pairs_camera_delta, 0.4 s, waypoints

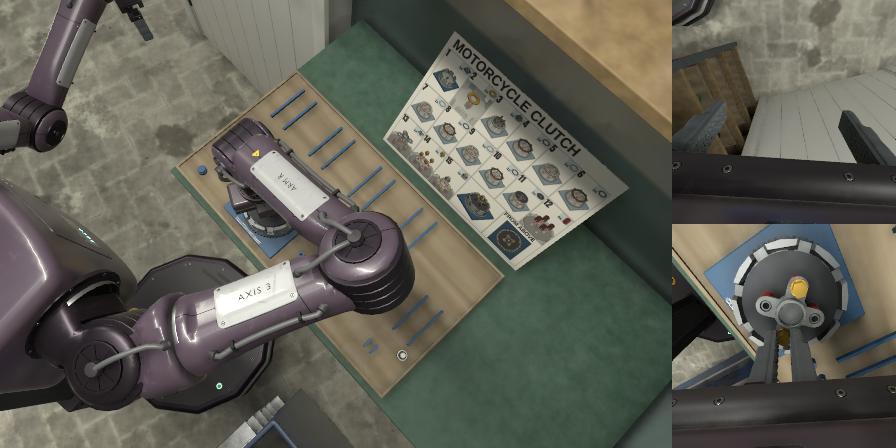R -139 -35 986, -1 25 97, 96 -27 8, 11. L -438 -468 1082, -1 25 97, -39 -89 23, 110. Base. Camera 1056, 1 -26 -97

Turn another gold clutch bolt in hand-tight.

R: position x=+0 y=+0 z=+1 rotation rx=-0.6 ry=+13.2 rz=+49.8 grip=-11 | L: position x=+0 y=+0 z=+0 rotation rx=+0.1 ry=-0.1 rz=+0.0 | base forward=+0 left=+0 turn_left=+0.0
